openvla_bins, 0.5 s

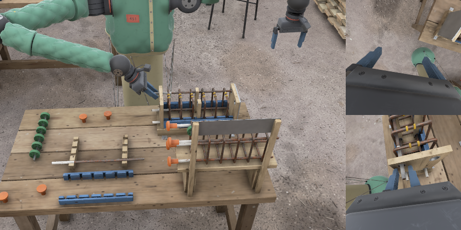R -78 -93 1579, 66 52 55, 7 68 -73, 26. L 492 -304 1562, -2 73 68, -99 7 -11, 110. Base. Camera 1154, 2 -74 -68

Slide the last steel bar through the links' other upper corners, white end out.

96 126 108 126 128 128 75 128 128 128 128 128 128 255 128 128 128
